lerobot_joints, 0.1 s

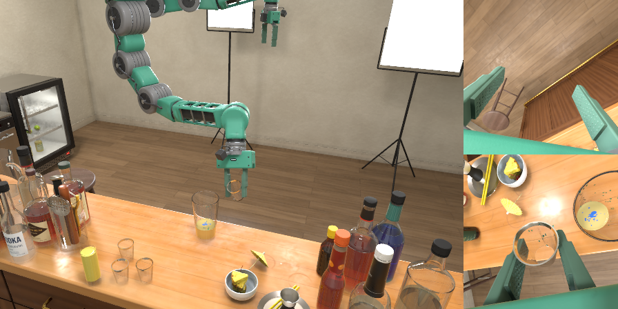R joints 57 -3 38 63 8 -95 -81, 238 -759 157, -12 -45 -89, -81 56 -18, 41. L joints -22 98 -12 20 130 134 153, 646 -27 501, 0 0 -100, 0 -100 0, 104. Torso joints 645. Base. Camera -64 -1585 727, 29 85 -44, 95 -32 2
{"right_j1.pos": 57.3, "right_j2.pos": -2.8, "right_j3.pos": 38.0, "right_j4.pos": 62.9, "right_j5.pos": 8.3, "right_j6.pos": -95.2, "right_j7.pos": -80.9, "right_grip.pos": 39, "left_j1.pos": -22.1, "left_j2.pos": 98.0, "left_j3.pos": -12.1, "left_j4.pos": 20.0, "left_j5.pos": 130.4, "left_j6.pos": 134.1, "left_j7.pos": 152.5, "left_grip.pos": 100, "t1.pos": 644.6, "forward.pos": 0.0, "left.pos": 0.0, "turn_left.pos": 0.0}

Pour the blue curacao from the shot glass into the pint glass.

{"right_j1.pos": 52.1, "right_j2.pos": -0.5, "right_j3.pos": 31.2, "right_j4.pos": 59.6, "right_j5.pos": -13.1, "right_j6.pos": -84.0, "right_j7.pos": -81.0, "right_grip.pos": 30, "left_j1.pos": -22.1, "left_j2.pos": 98.0, "left_j3.pos": -12.1, "left_j4.pos": 20.0, "left_j5.pos": 130.4, "left_j6.pos": 134.1, "left_j7.pos": 152.5, "left_grip.pos": 100, "t1.pos": 644.6, "forward.pos": -0.1, "left.pos": -0.1, "turn_left.pos": 0.0}
